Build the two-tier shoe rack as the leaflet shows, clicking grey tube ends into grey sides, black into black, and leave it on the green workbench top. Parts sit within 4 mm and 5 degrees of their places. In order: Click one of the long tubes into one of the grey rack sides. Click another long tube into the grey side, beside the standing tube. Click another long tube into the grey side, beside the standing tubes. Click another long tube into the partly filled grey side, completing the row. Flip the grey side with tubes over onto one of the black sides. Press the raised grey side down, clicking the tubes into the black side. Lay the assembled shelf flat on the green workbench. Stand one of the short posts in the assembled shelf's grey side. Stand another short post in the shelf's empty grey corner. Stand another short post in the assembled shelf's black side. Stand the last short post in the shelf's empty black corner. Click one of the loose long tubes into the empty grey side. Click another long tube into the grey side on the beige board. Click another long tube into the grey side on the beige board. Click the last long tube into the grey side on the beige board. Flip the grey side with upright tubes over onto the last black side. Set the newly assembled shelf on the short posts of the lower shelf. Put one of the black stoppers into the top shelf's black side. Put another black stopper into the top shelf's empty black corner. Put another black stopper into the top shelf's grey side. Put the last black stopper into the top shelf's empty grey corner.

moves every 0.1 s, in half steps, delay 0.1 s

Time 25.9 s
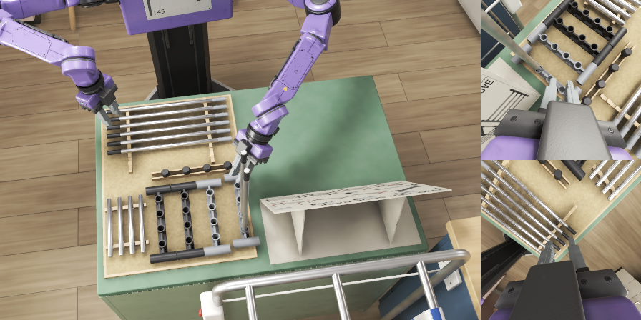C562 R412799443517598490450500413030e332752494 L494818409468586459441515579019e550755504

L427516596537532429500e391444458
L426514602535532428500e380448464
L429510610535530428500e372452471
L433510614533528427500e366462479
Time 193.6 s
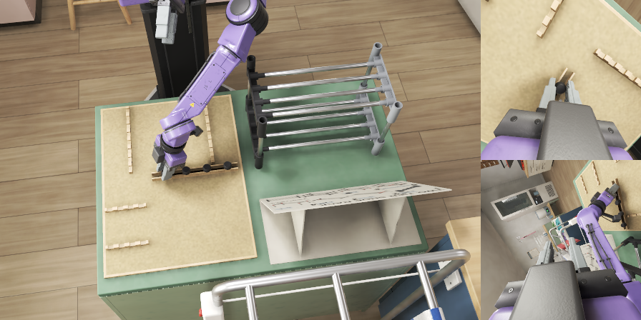C562 R454738459490542410520590539032e387674500 L445833418473595484449500586022e504751492

L504448502
L510424503500498500500
L527402509498496499500
L547388514497494501500e581412497
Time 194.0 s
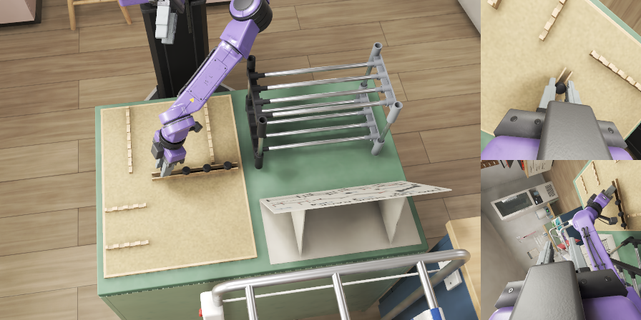C562 R454738459490542410520590539032e387674500 L446823418473595483448501586022e509742491

L571380519495492502500e606400511
L589376523496492503500e613404524
L602378523496492503500e613408537
L611382523499492502500e607424545
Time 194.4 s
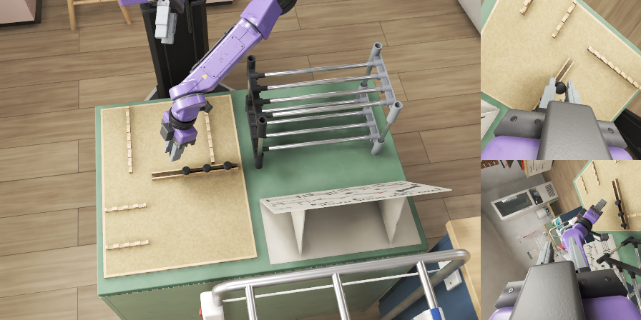C562 R454738459490542410520590539032e387674500 L458803421473594478444503583022e528725494

L617390519500492500500e600438551
L625398516503494499500e593450556
L631406515e586462557
L636412513505496498500e578472558
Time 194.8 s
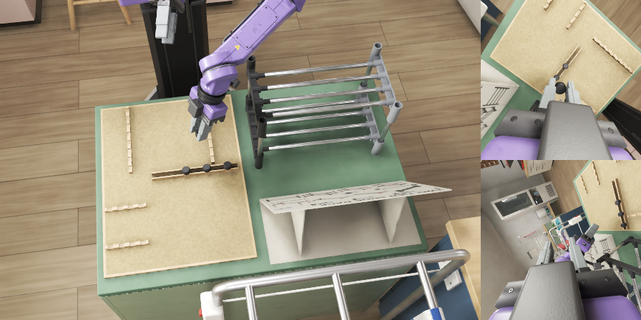C562 R454738459490542410520590539032e387674500 L478784425474593476441503580022e545715504

L639416512505496498500e572480557
L638424509508496497500
L624446507
L600470504507500499500
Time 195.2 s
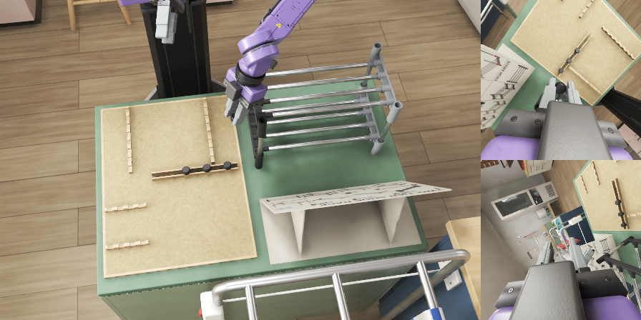C562 R454738459490542410520590539032e387674500 L501770427474594478439502579022e556712513

L567496504505500498500
L538510500
L513512500
hold
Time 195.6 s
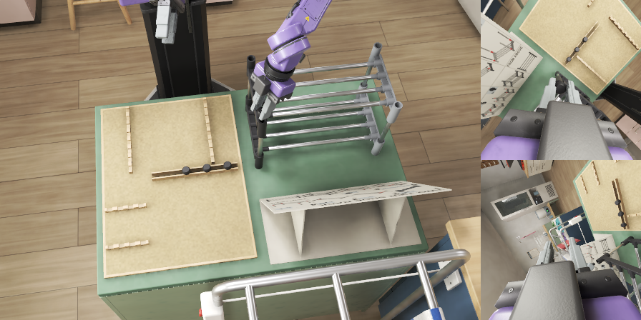C562 R454738459490542410520590539032e387674500 L512769427475595481439500579022e558713515

hold
hold
hold
hold
hold
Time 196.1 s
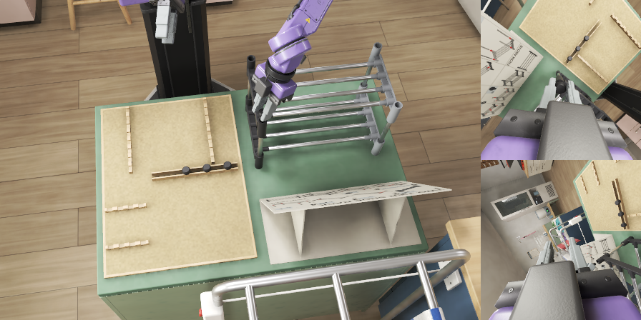C562 R454738459490542410520590539032e387674500 L512769427475595481439500579022e558713515

L499508502
L499516502
L501528503
L502532501
L502534501e507518499
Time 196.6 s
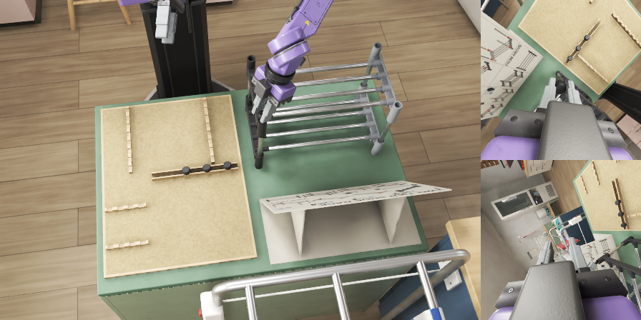C562 R454738459490542410520590539032e387674500 L512773428475595481439500579022e559714515

L500530500
hold
hold
hold
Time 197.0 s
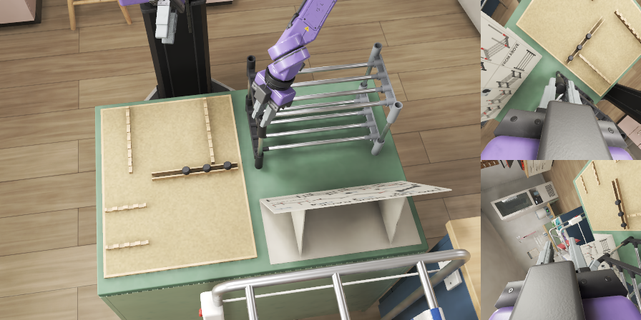C562 R454738459490542410520590539032e387674500 L512776428475595481439500579022e560716515

L500506500
hold
L501500498
hold
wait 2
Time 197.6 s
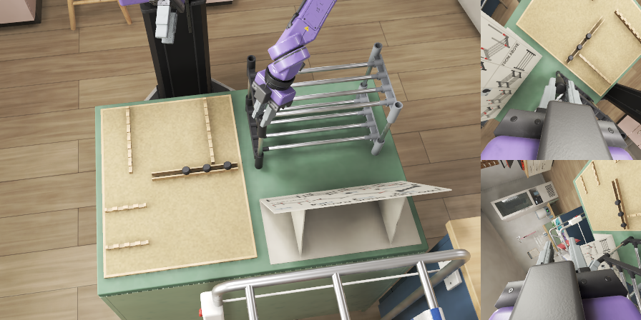C562 R454738459490542410520590539032e387674500 L512776428475595481439500579022e559716514

hold
hold
L500502500500500500516
hold
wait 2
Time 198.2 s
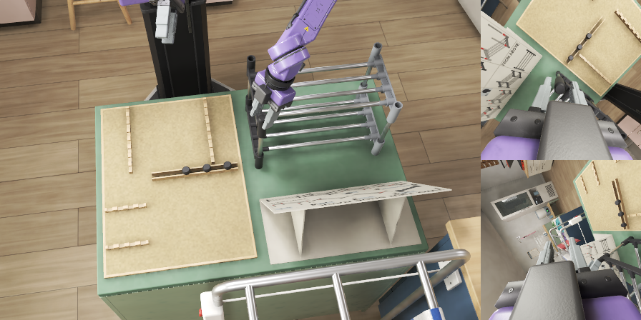C562 R454738459490542410520590539032e387674500 L512777428475595481439500579038e559716514

L499494502
L499484502
L491472496500498500500
L477464484504496500500
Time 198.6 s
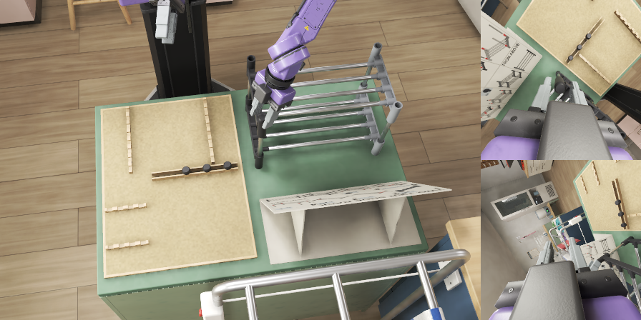C562 R454738459490542410520590539032e387674500 L512775428475595481439500579038e559715515

L450474471509492500500
L423500458512488499500
L398536457512484497500e411512432
L387568463512484495500e405526434
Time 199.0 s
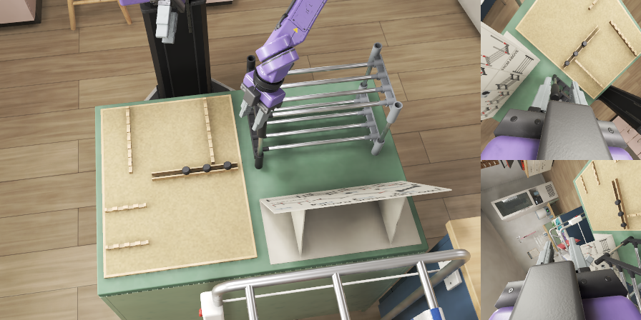C562 R454738459490542410520590539032e387674500 L501773422477596485434495575038e548713506

L384592477510484494500e409536440
L387606490506486492500e411538450
L391614500503488490500e414540458
L393618506501490489500e412542466
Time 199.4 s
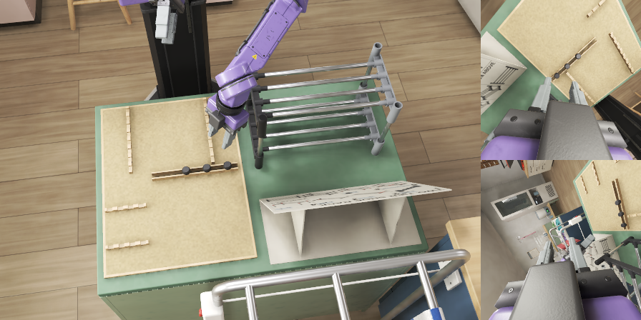C562 R454738459490542410520590539032e387674500 L482790418482598489427495569038e532720496

L398620508501490489500e412552471
L404620511500490491500
L420616510500492491500
L440608509499494493500
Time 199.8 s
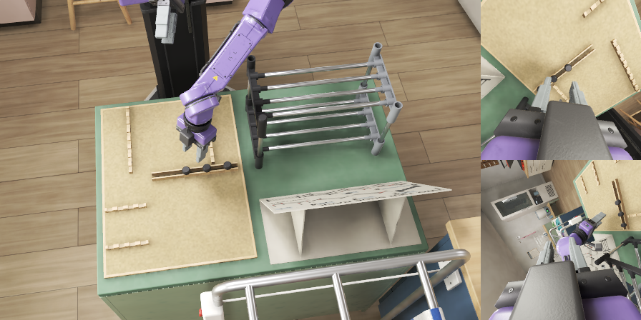C562 R454738459490542410520590539032e387674500 L465810420489599489423498564038e516729491

L463590507
L483568503
L496542500
L500520500
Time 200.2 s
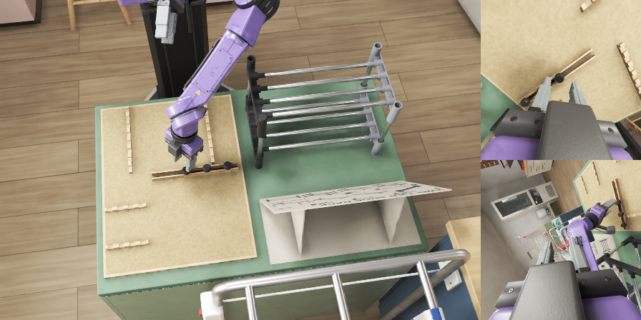C562 R454738459490542410520590539032e387674500 L460823420491599489422500563038e509737491

hold
hold
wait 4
L500508500
L501518498
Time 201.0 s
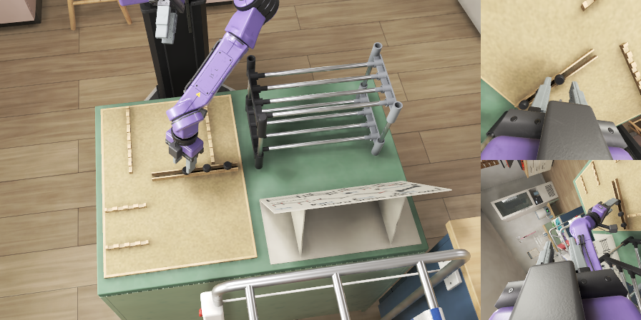C562 R454738459490542410520590539032e387674500 L460824420491599489423500563038e509738491

L501534498
L500542496
L499542497
L499532497
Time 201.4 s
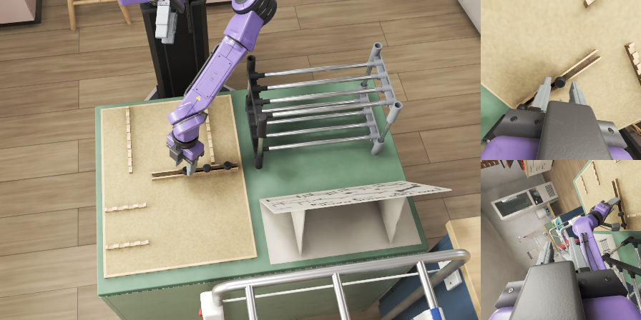C562 R454738459490542410520590539032e387674500 L460830420491599489423500563038e507743491

L501518498
L500508500498500499462
hold
L500500500
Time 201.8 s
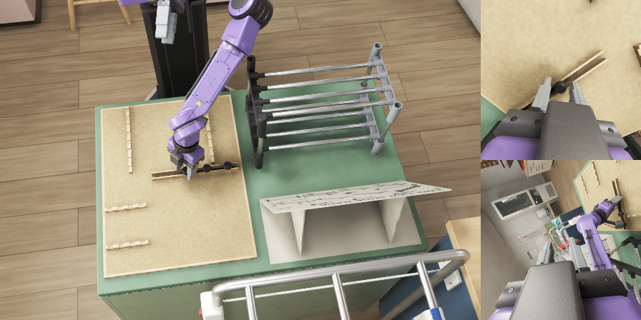C562 R454738459490542410520590539032e387674500 L460833420491599489423500563023e506744491

hold
L500498500
L500488500
L502472501e514482498
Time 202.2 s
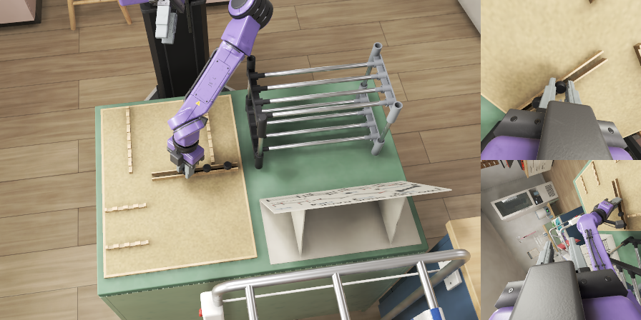C562 R454738459490542410520590539032e387674500 L460833420491599488423501563022e506744491

L506446501e526464497
L513420504499500502500e543442499
L531398513e565418503
L552386525498500504500
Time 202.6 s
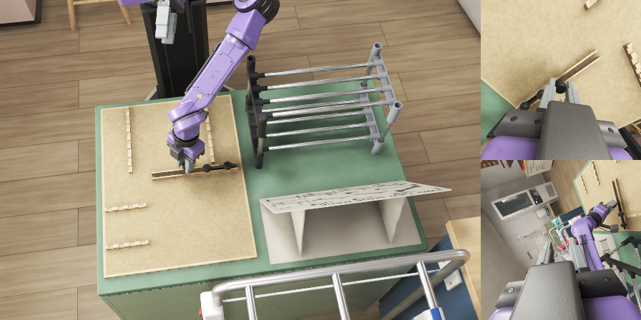C562 R454738459490542410520590539032e387674500 L462821420491599487423501563022e512735491

L571380541496502503500
L585380559
L589386579500504500500
L587392596502506501500e615408574
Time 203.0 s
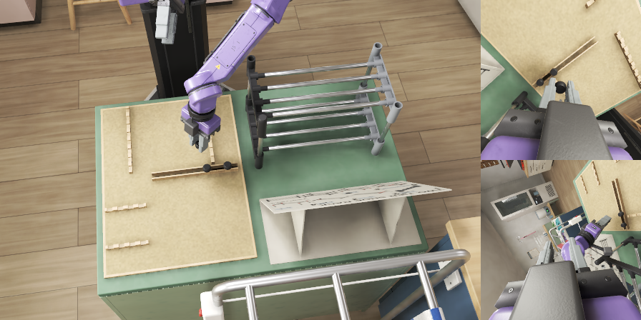C562 R454738459490542410520590539032e387674500 L475801429489598484423502564022e531715497

L584400607503508499500e612420585
L582404615504508500500e607434596
L580410619505506498500e598442605
L578414623506506496500e592454613
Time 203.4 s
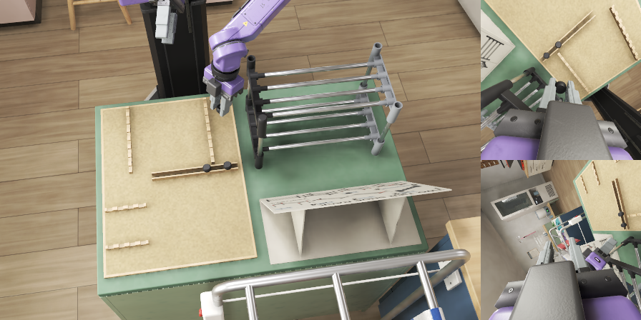C562 R454738459490542410520590539032e387674500 L489784448488598485426501567022e550702514

L577416626506508496500e586466620
L573422624506508496500e580482623
L564440611505508498500
L553464592505506498500
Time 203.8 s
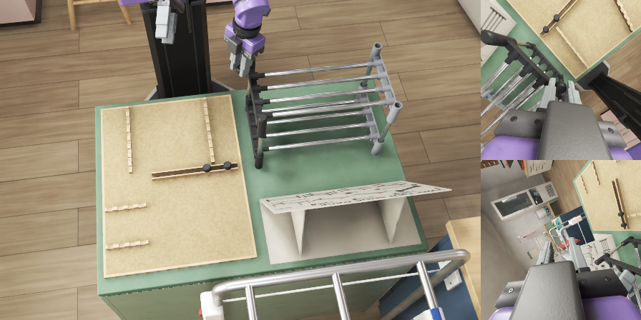C562 R454738459490542410520590539032e387674500 L502770469489599487429501570022e564698535

L535490561
L519508534
L507512512504502497500
hold
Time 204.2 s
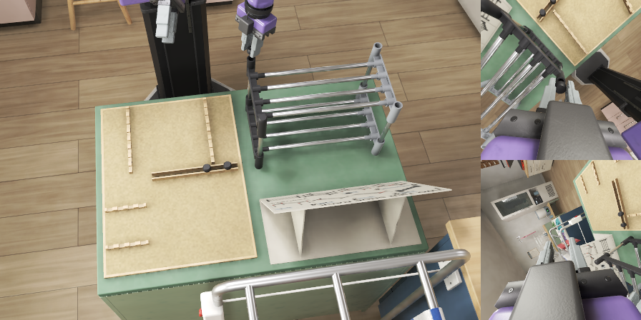C562 R454738459490542410520590539032e387674500 L506770477489599489430500571022e569700543

hold
hold
hold
hold
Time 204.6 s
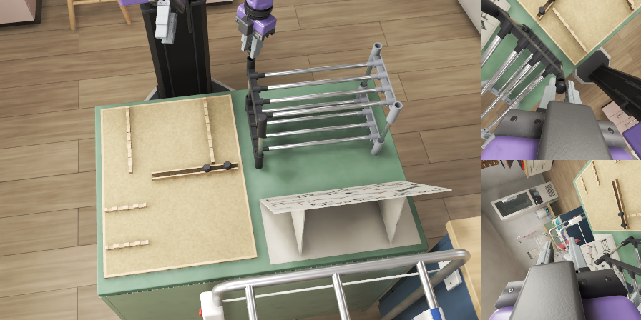C562 R454738459490542410520590539032e387674500 L506770477490599490431500572022e569700542

R500500500
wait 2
L499508502
L499518502
L499528502
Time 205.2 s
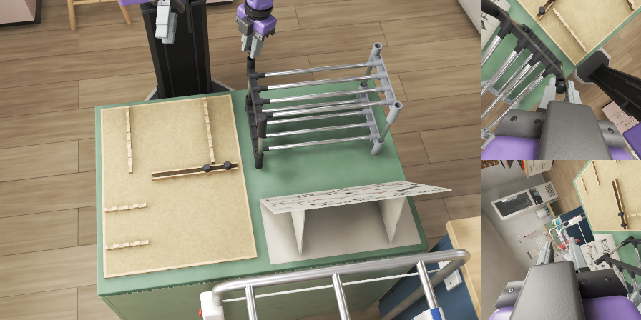C562 R454738459490542410520590539032e387674500 L506771477490599490431500572022e569700542

L499532502
L500534500
L499530502
L500520500
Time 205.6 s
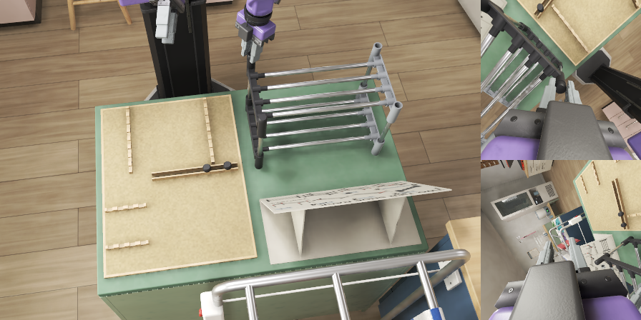C562 R454738459490542410520590539032e387674500 L506777477490599490431500572022e569701541

hold
hold
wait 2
L501500498
hold
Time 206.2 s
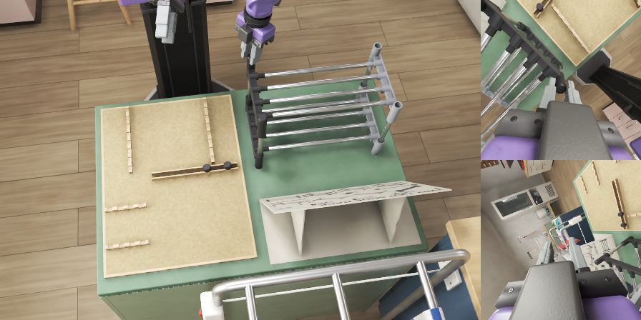C562 R454738459490542410520590539032e387674500 L506777477490599489430500572022e569702540

hold
hold
L500502500500500500516
hold
hold
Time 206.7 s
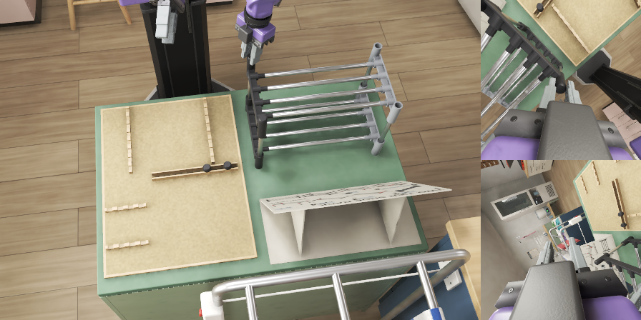C562 R454738459490542410520590539032e387674500 L506777477490599490431500572038e569702540

hold
L499494502
L499484502
L494474495503496499500
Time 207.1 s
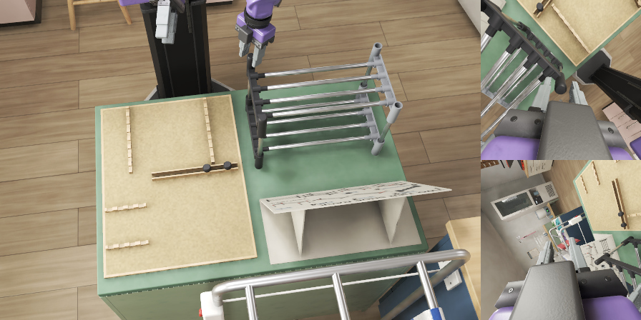C562 R454738459490542410520590539032e387674500 L506777477490599490430500572038e569701541

L481472480510490498500
L463482457520480496500
L438508430529470494500
L418536407536460491500e374486357
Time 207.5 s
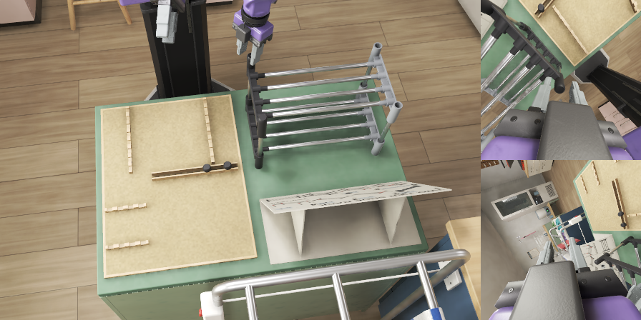C562 R454738460490541410520590539032e387674500 L503773473491600496425496567038e560695531

L408560391537452489500e355516345
L407574386530448488500e352544357
L415584383517448488500e356562379
L425594384502446487500e369574403
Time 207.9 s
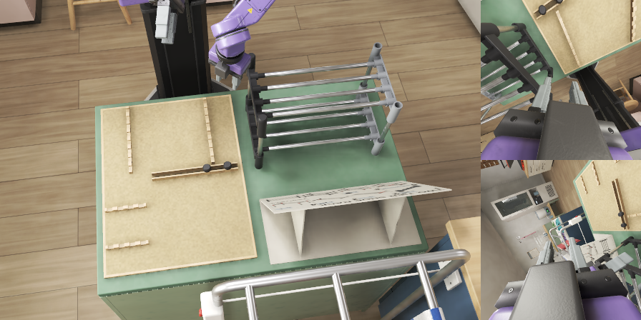C562 R454738459490542410520590539032e387674500 L488783455497599516410490542038e535700506

L440606382484446488500e390578429
L455614382467446491500
L470620388452448494500
L484616401446454496500
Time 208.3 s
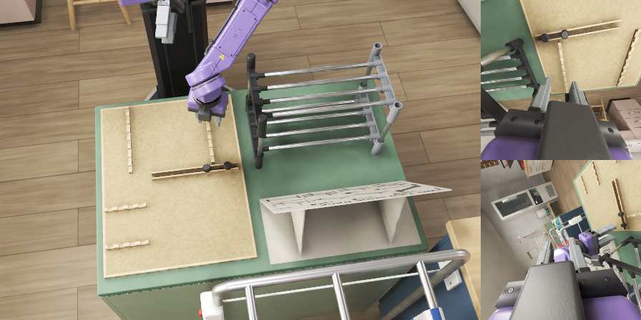C562 R454738459490542410520590539032e387674500 L477801435500600507401499512038e517713495

L494610426452464499500
L499596451464478500500
L501574474479488501500
L503550488488496501500
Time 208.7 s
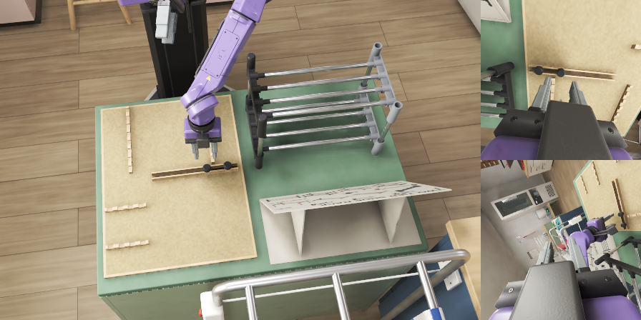C562 R454738459490542410520590539032e387674500 L476819423502599483400501492038e510721493

L504526495
hold
hold
hold
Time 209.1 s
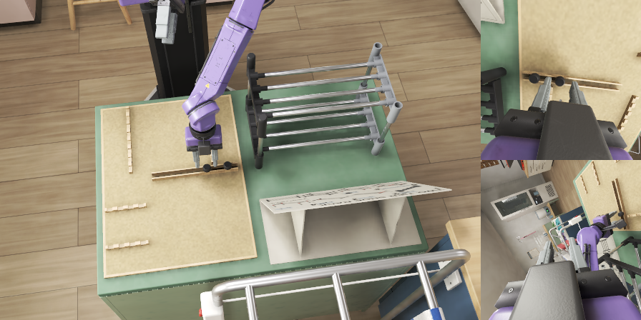C562 R454738459490542410520590539032e387674500 L476824422502598480400500491038e509722492

hold
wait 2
L500508500
L501518498
L499532497e500528496
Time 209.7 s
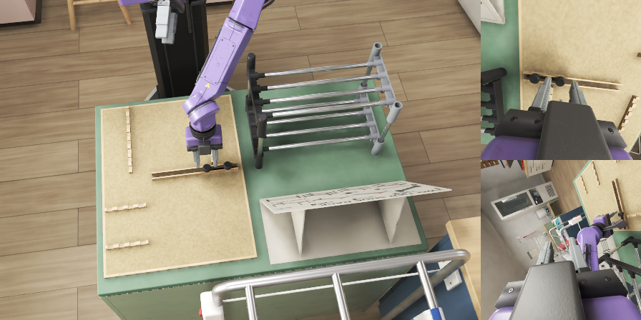C562 R454738459490542410520590539032e387674500 L476825422502598479400500491038e509723492

L499542497e499538493
L498542499
L501532498
L500518500500500500500
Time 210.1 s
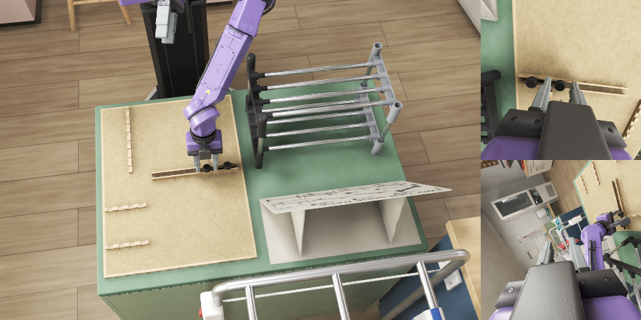C562 R454738459490542410520590539032e387674500 L476831421502598480400500491038e509729491

L500506500500500500462
hold
L500500500
hold
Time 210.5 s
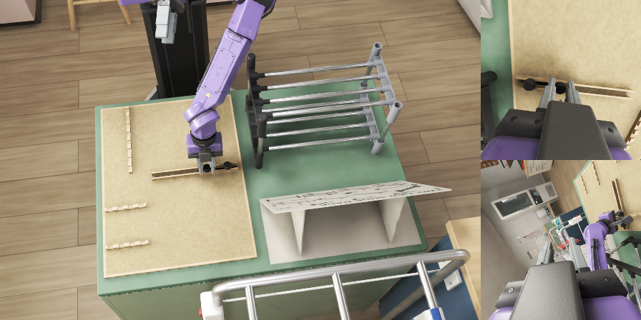C562 R454738459490542410520590539032e387674500 L476833421502598480400500491022e509730491

L500498500
L500488500
L500472500
L502444496
L507418490499500497500
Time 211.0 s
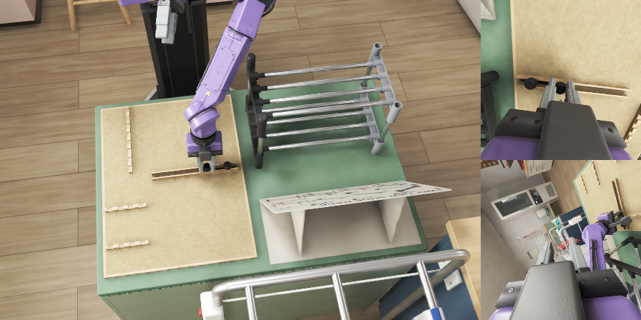C562 R454738459490542410520590539032e387674500 L476829421502598480400500491022e509726491

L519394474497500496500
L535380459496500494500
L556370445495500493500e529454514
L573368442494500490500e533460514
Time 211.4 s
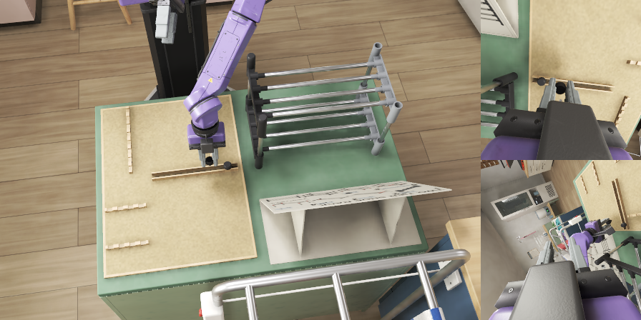C562 R454738459490542410520590539032e387674500 L481809415505597477400503491022e512717494

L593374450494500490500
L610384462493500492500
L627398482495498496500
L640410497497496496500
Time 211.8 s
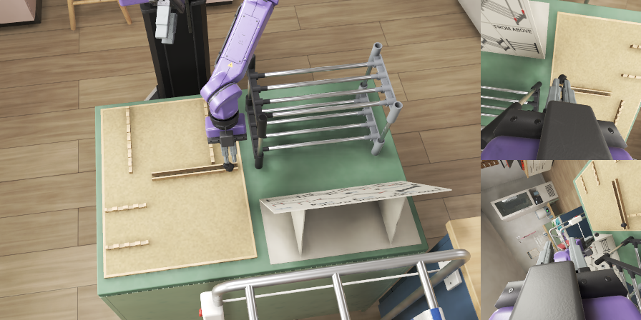C562 R454738459490542410520590539032e387674500 L499789408509596473401507491000e521709497

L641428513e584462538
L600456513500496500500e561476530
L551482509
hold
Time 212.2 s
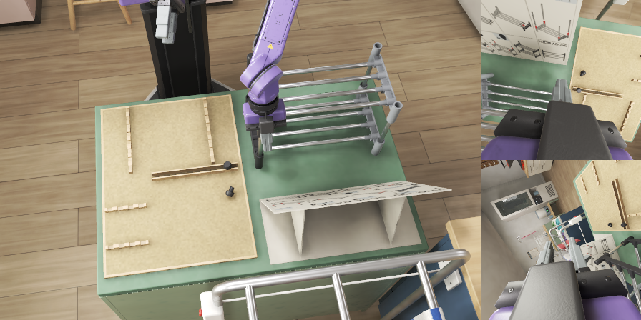C562 R455738459490542410520590539032e387674500 L518779410509596473401506488000e532704503

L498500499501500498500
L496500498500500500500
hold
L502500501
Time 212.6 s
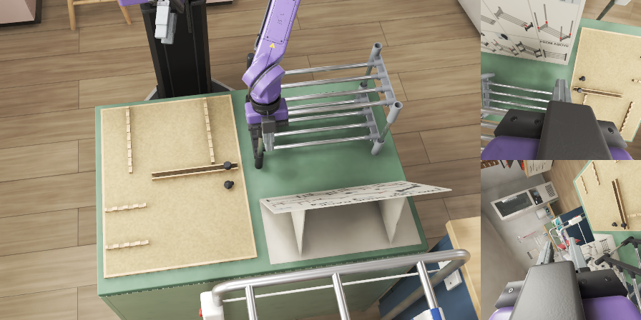C562 R454738459490542410520590539032e387674500 L517779410510596473401507488000e532704503

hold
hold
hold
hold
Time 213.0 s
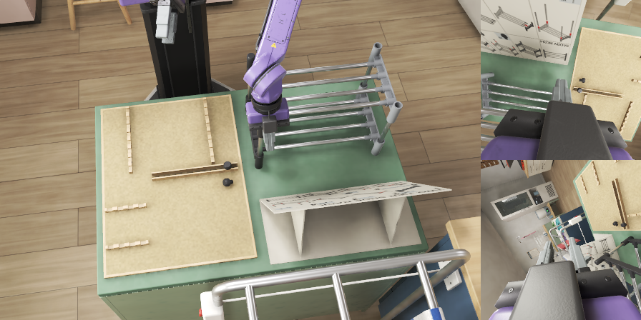C562 R454738459490542410520590539032e387674500 L518779410509596473401506488000e532704503

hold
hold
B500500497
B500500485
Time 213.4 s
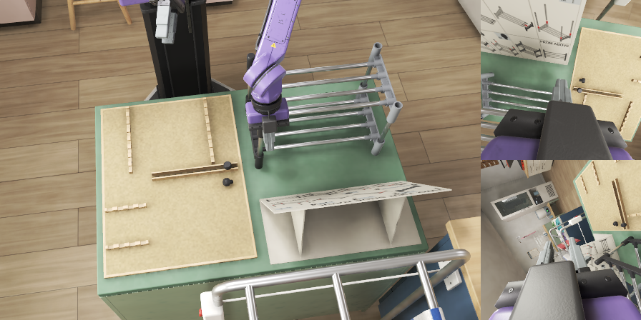C562 R454738459490542410520590539032e387674500 L518779410509596473401506488000e532704503

B500500466
R496500500 L494500499 B500500448
B500500437
B500500435
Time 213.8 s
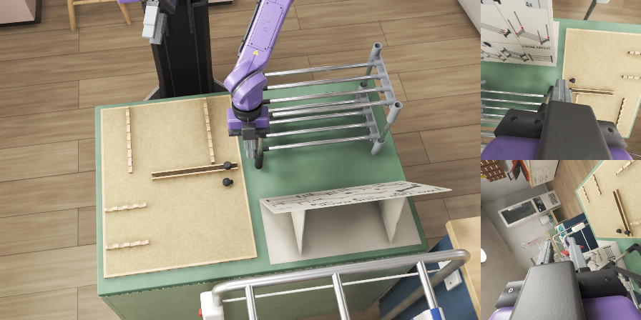C562 R441738459479542411524590536032e379674508 L498779402506596472400506500000e524704493

L497498501 B500500441
B501500456
B501500476
L507500499
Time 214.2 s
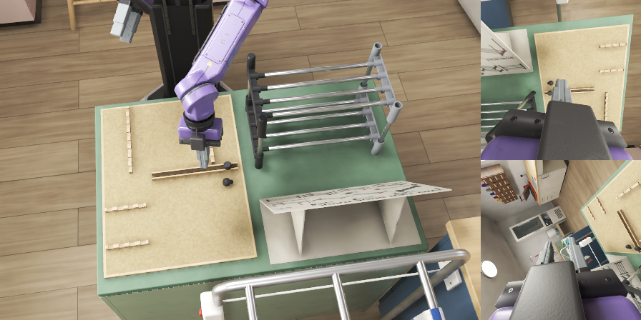C562 R427738461468542415529590533032e372674517 L476779397503596471401507513000e513704484

R505500498 L507502499
hold
hold
hold
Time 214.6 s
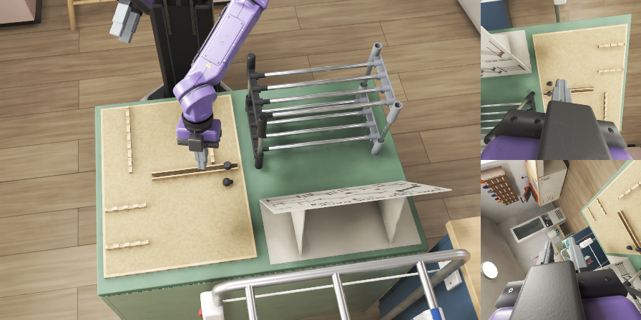C562 R427738461468542415529590533032e372674517 L477779397502596472401506513000e514704484

L496486505501506498538
L495472511502512496500
L494466522503528493500
L497478530511542487500
